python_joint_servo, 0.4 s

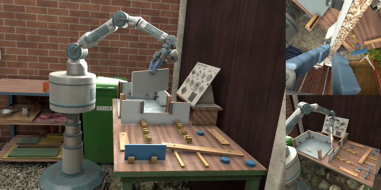R joints 10 48 68 -28 89 135, 599 -214 1105, -44 -40 -80, 67 -74 0, 11. Torso joints 266. Base. Camera 586 -1770 1312, -2 97 -23, 100 4 7
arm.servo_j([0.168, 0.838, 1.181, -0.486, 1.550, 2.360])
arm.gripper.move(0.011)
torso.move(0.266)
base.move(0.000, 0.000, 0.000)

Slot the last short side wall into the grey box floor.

arm.servo_j([0.157, 0.894, 1.080, -0.358, 1.746, 2.608])
arm.gripper.move(0.000)
